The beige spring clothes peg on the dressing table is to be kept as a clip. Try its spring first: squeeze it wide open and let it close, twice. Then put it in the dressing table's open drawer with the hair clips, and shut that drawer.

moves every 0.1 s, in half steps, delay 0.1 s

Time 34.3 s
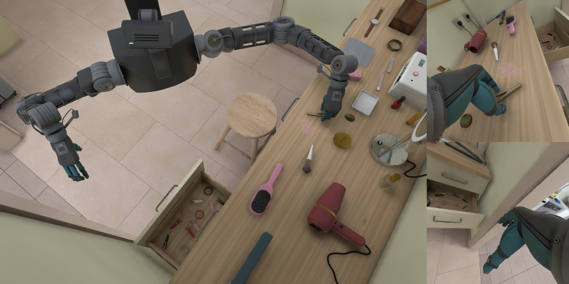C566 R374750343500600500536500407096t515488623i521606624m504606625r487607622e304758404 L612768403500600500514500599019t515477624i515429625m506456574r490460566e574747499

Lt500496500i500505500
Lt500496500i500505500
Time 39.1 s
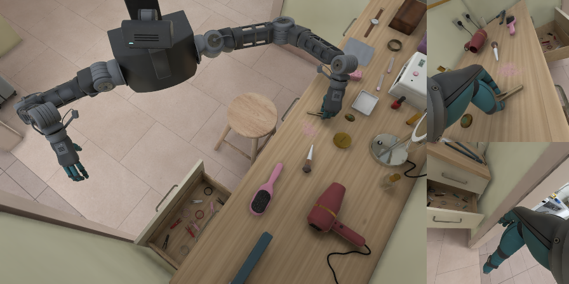C566 R374750343500600500536500407096t515488623i521606624m504606625r487607622e304758404 L612768403500600500514500599011t515472624i516435624m507456571r490460563e574747499

Lm500500502
Lm500500502
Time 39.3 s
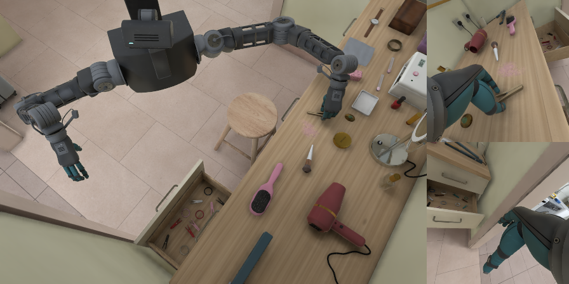C566 R374750343500600500536500407096t515488623i521606624m504606625r487607622e304758404 L612768403500600500514500599015t515475624i515431625m507457572r490460566e574747499

Li500501500m500500502
hold
L498500500t500499500i500502500
L486500502t500495499i501505499
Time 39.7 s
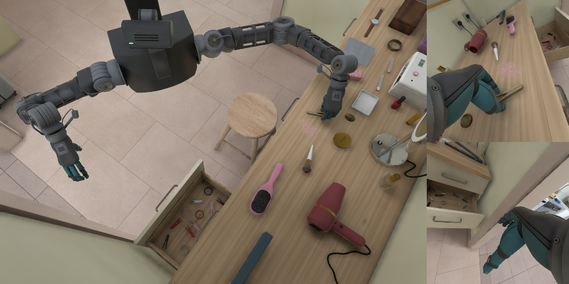C566 R374750343500600500536500407096t515488623i521606624m504606625r487607622e304758404 L612768403500600500514500599015t515474625i515432625m507457574r490460566e574747499

L474500504t500497500i500504500
L469500506t500495499i500505499
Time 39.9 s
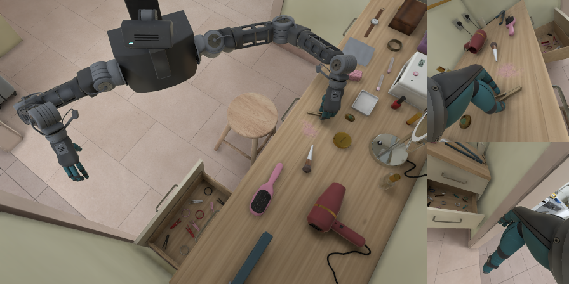C566 R374750343500600500536500407096t515488623i521606624m504606625r487607622e304758404 L610768403500600500514500599011t515472624i515435625m507457574r490460566e574747500

L469500506t500501500i500499500
L480500503t500495499i500504499m500500499r500500499
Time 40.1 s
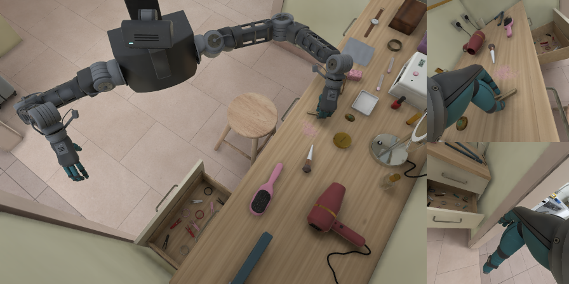C566 R374750343500600500536500407096t515488623i521606624m504606625r487607622e304758404 L607768404500600500514500599008t515470624i515437625m507457574r490460566e573746502

Lt500501501i500499501m499500500r500500501
hold
